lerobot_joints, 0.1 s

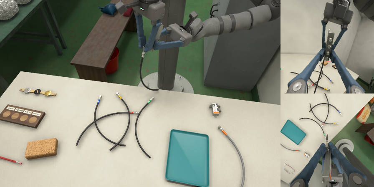R joints 93 9 -70 57 128 -139 -42, 662 -75 298, 7 -7 -100, -65 -76 0, 10. L joints 64 34 -89 107 -43 -46 -43, 630 -47 289, 74 -62 25, -66 -74 12, 16. Camera 1228 13 753, -61 -13 -78, -16 99 -4
{"right_j1.pos": 93.0, "right_j2.pos": 9.0, "right_j3.pos": -70.4, "right_j4.pos": 56.8, "right_j5.pos": 128.5, "right_j6.pos": -138.8, "right_j7.pos": -41.7, "right_grip.pos": 8, "left_j1.pos": 64.1, "left_j2.pos": 33.7, "left_j3.pos": -88.8, "left_j4.pos": 107.2, "left_j5.pos": -43.3, "left_j6.pos": -46.4, "left_j7.pos": -42.7, "left_grip.pos": 13}

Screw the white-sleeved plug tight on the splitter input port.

{"right_j1.pos": 92.6, "right_j2.pos": 9.3, "right_j3.pos": -70.0, "right_j4.pos": 57.4, "right_j5.pos": 127.5, "right_j6.pos": -138.1, "right_j7.pos": -41.8, "right_grip.pos": 6, "left_j1.pos": 73.0, "left_j2.pos": 32.5, "left_j3.pos": -100.0, "left_j4.pos": 107.6, "left_j5.pos": -40.3, "left_j6.pos": -55.1, "left_j7.pos": -73.6, "left_grip.pos": 0}
